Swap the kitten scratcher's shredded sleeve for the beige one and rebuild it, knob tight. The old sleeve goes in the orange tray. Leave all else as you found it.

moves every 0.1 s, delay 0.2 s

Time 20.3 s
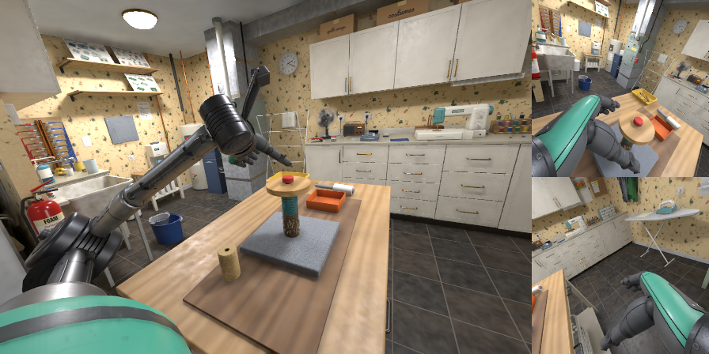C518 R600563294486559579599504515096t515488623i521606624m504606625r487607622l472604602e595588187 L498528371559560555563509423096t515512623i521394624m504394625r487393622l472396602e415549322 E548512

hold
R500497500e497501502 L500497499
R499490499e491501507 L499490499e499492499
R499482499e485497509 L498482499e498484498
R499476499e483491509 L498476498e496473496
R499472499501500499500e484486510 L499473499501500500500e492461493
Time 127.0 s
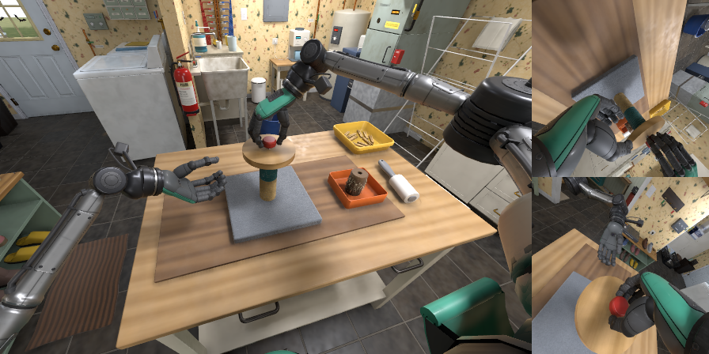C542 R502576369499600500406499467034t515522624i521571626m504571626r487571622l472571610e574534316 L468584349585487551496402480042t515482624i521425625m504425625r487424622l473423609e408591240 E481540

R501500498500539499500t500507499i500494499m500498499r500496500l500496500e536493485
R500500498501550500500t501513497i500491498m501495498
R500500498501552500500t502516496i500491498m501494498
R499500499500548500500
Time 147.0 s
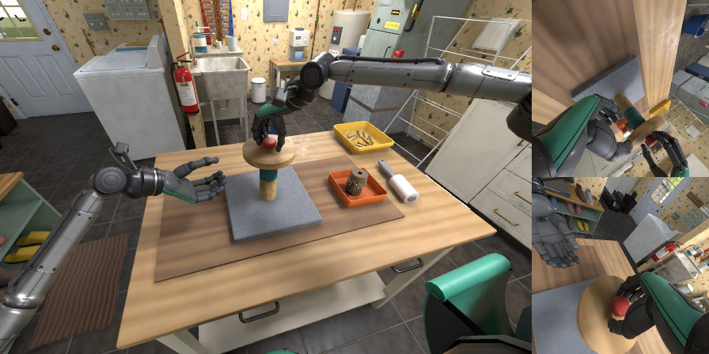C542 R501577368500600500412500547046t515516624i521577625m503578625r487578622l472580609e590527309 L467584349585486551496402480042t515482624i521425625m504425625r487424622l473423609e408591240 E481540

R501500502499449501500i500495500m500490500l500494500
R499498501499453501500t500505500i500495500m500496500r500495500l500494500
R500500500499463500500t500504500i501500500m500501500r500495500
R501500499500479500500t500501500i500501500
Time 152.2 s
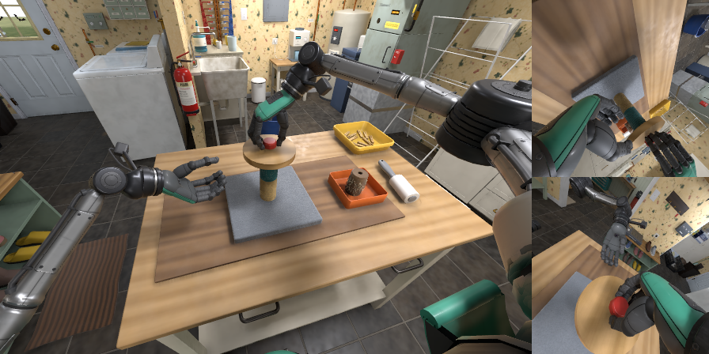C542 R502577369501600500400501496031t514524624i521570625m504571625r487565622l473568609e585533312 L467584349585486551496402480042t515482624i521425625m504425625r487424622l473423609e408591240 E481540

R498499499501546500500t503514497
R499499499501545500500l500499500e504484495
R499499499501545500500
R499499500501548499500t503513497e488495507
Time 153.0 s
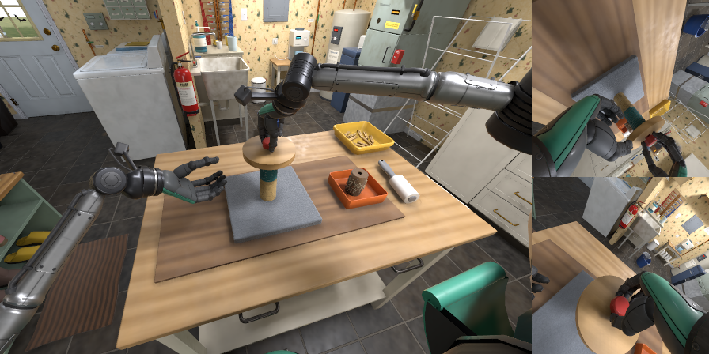C542 R501577369499600500494500600030t515525624i521570625m504571626r487564622l473566609e583525312 L467584349585487551496402480042t515482624i521425625m504425625r487424622l473423609e408591239 E481540

R500498501500556498500t502514497i499490498e446489514
R500498501500556498500
R500499500500556498500t502513497e444492506
R501498500500551498500t501506499i500496499m500498499e449484499
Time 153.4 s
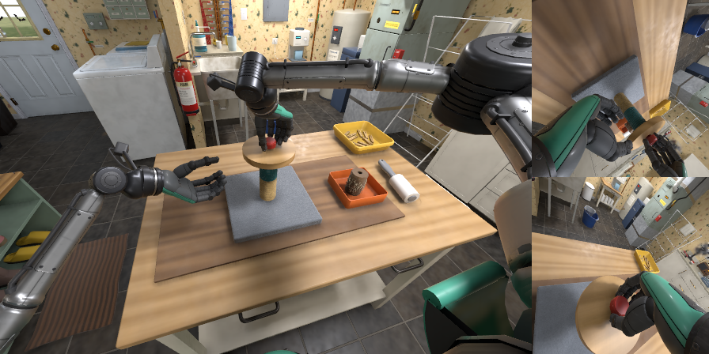C542 R501577370499600500570501571030t515525624i521569626m504571625r487564622l473566609e562522318 L468584349585486551496402480042t515482624i521425625m504425625r487424622l473423609e408591240 E481540

R501498500500542499500t500499500i500501500m500501500e456486497
R500498499500516499500t500499500r500501500l500501500
R499498499500485500500t500498500i500502500m500502500r500502500l500502500e508488497
R500498499500463500500t500498500i500502500m500502500r500503500l500503500
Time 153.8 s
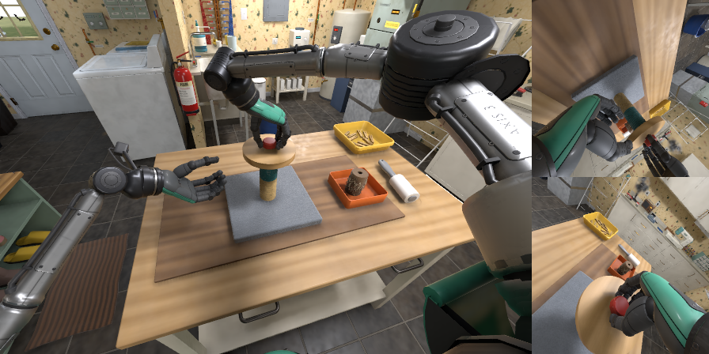C542 R501577370500600500597500524033t515524624i522571626m504573626r487564622l473566609e547517317 L468584349585486551496402480042t515482624i521425625m504425625r487424622l473423609e408591240 E481540

R501499498500451500500t500496500i500503500m500504500r500505500l500505500
R501500497500445500500t500494500i500505500m500504500r500511500l500511500
R500499498500444501500r500510500l500510500
R500499498499445501500l500507500
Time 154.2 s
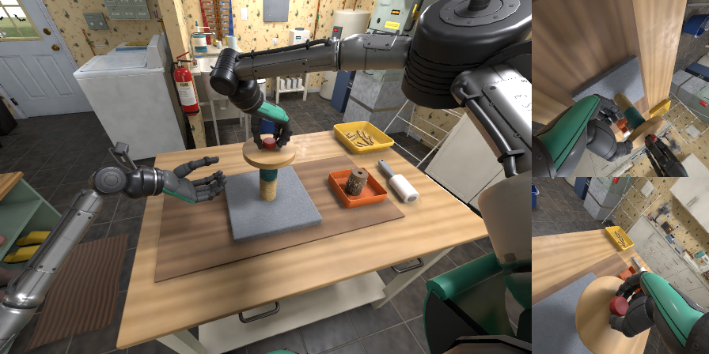C542 R501577369500600500569500573039t515521624i522574626m504576626r487569622l473571609e563513315 L468584349585486551496402480042t515482624i521425625m504425625r487424622l473423609e408591240 E481540

R500500498499445501500e549510486
R501500498500445501500
R502499499500446501500
R502499500499450501500e526513489
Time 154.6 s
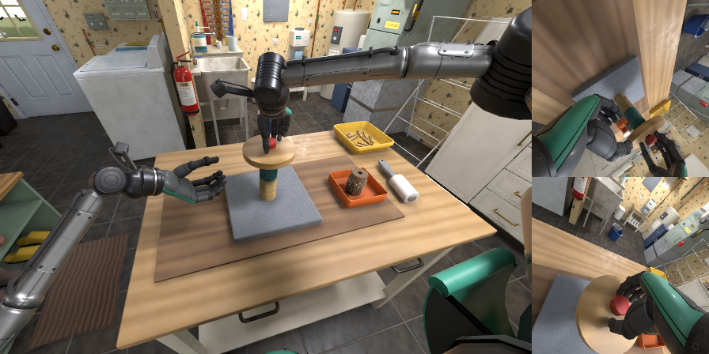C542 R501577368500600500492500600046t515517624i522578626m504578626r487577622l472580609e583517310 L467584349585486551496402480042t515482624i521425625m504425625r487424622l473423609e408591240 E481540

R502500501499454501500
R501500501500457501500
R501500501500458502500
R501499502499457501500e494524509
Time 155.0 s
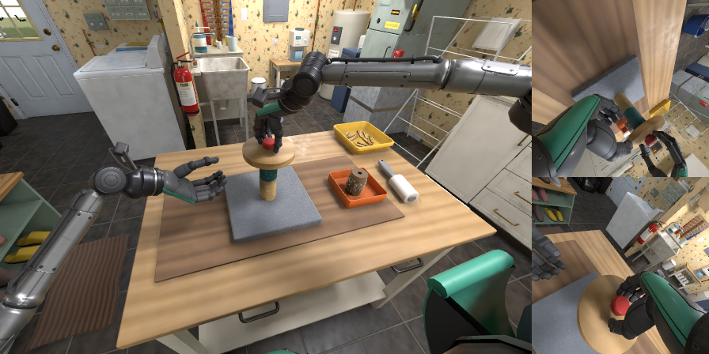C542 R501577368501600500427501569046t515517624i522578626m504578626r487578622l472580609e591523307 L467584349585486551496402480042t515482624i521425625m504425625r487424622l473423609e408591240 E481540

R502500502499455501500t500506501i499494500m500494500r500495500l500495500
R501501501498450501500
R500500501499449501500t500506500i500494500m500494500r500495500l500495500
R500500501499455501500t500506500i500494500m500494500r500495500l500495500
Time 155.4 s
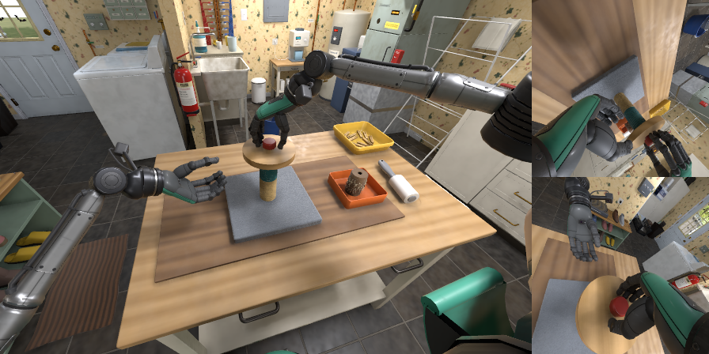C542 R502577369500600500400500499037t515521625i521573626m504573626r487574622l472576609e584532312 L467584349585487551496402480042t515482624i521425625m504425625r487424622l473423609e408591240 E481540

R500500501499468500500t501505499i500497499m500498499r500495500l500495500
R500499500499484500500t500511497i500494498m500498498r500494500l500494500
Rt500517495i500492497m501497498
Rt499517495
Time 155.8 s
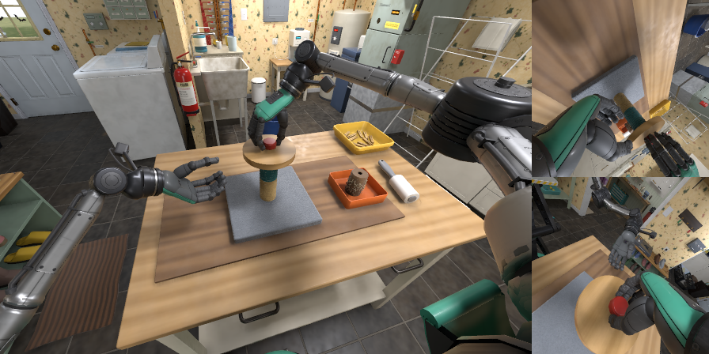C542 R502577369499600499412499453032t516523625i521570625m504570625r487568622l472570609e571534317 L468584349585486551496402480042t515482624i521425625m504425625r487424622l473423609e408591240 E481540

Ri500491498m500496499
Rm500495499
hold
R499498499
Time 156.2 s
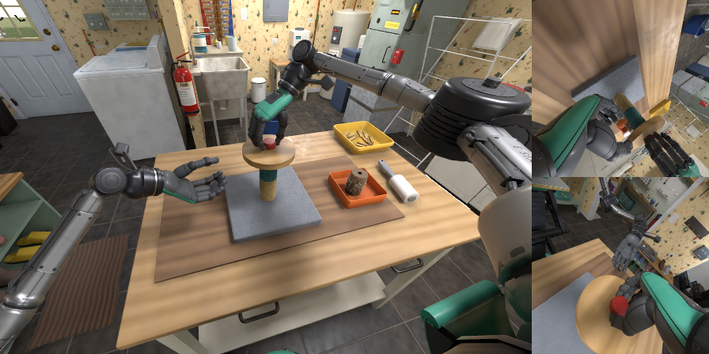C542 R502577369499600499412499453030t516525624i522570625m504570625r487565622l472568609e570534317 L467584349585486551496402480042t515482624i521425625m504425625r487424622l473423609e408591240 E481540

R499497499t500516496i499491498
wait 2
R499498499501515499500
R498498498501532499500
R499498498501545500500e542494483
R499498498500551500500
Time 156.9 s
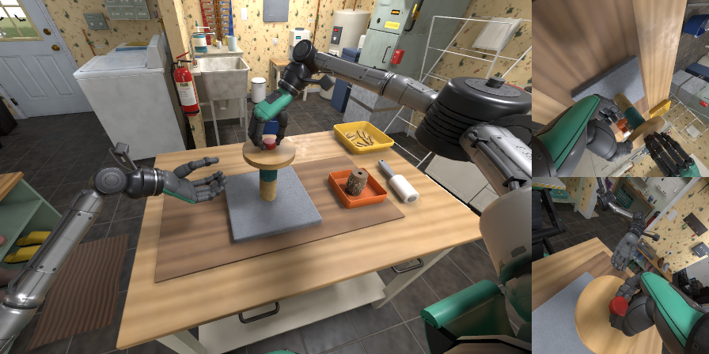C542 R502577369500600500406500467030t515524624i521570625m504570625r487565622l472568609e578534315 L468584349585486551496402480042t515482624i521425625m504425625r487424622l473423609e408591239 E481540

R498498498500550500500e531487483
R498498499501547500500
R498498499501545500500
R499498499501545500500t504517496
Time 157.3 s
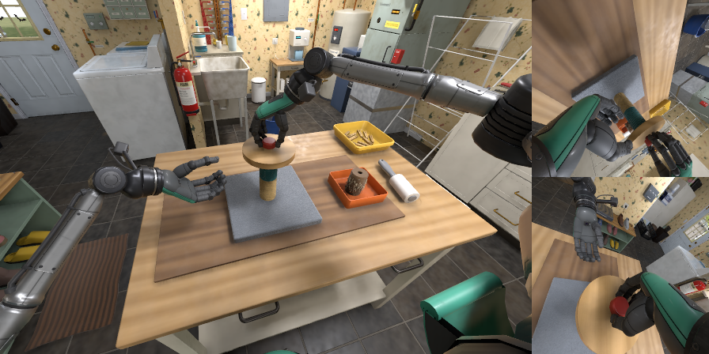C542 R501577368500600500411500545030t513524624i521569625m504571625r487565622l472568609e590529308 L467584349585486551496402480042t515482624i521425625m504425625r487424622l473423609e408591240 E481540

R499498499501545500500e494485501
R499498500501548499500
R499498500500552499500
R498498500500555499500e463486516
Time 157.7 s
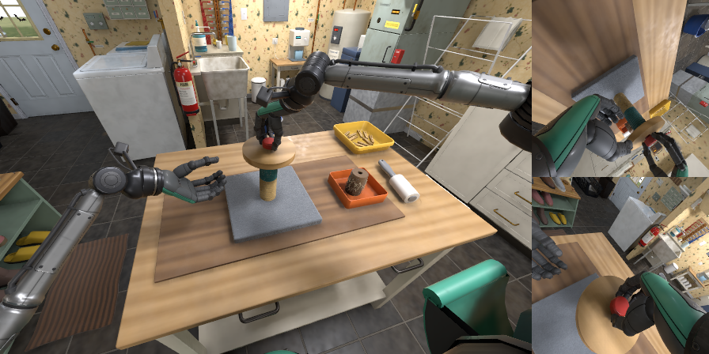C542 R501577368499600500459500591030t513526624i521570625m504572625r487565622l472568609e589523308 L467584348585487551496402480042t515482624i521425625m504425625r487424622l473423609e408591239 E481540

R499498501500556498500t504514496m500493498
R499498501501556498500
R499498501501556498500e446497514
R500498501500556498500
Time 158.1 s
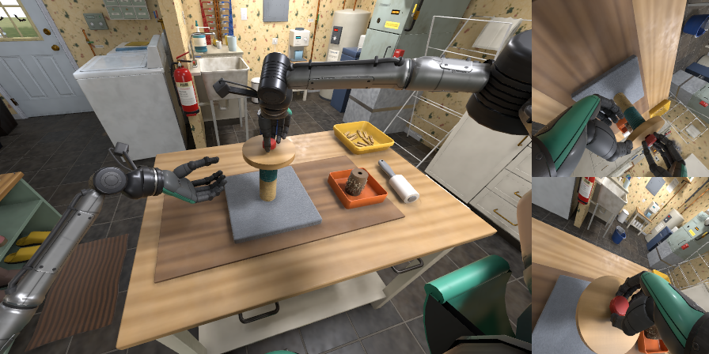C542 R501577369498600500539500592030t514526624i521570625m504572625r487565622l472568609e571520315 L467584349585486551496402480042t515482624i521425625m504425625r487424622l473423609e408591240 E481540

R501498501499555498500t504512497i499492498m500495498e445497506
R501498500499550498500t502505499i500497499m500498499e449491500
R501497499500539498500t501500500i500501500m500501500e459489496
R501497498500510499500t502499500i500502500r500502500l500502500
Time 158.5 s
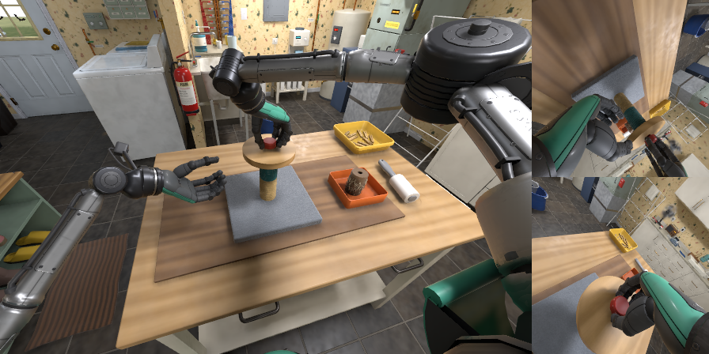C542 R501577370499600500589500545030t513525624i521570625m504572625r487565622l472568609e550518317 L468584349585486551496402480042t515482624i521425625m504425625r487424622l473423609e408591239 E481540

R501498497500480500500t502498500i499503500m500501500r500503500l500503500e515488497
R501499497499460500500t500497500i499502500m500501500r500503500l500504500
R501499497499450500500t500494500i499505500m500505500r500506500l500506500
R500500498499445500500t500494500r500510500l500510500
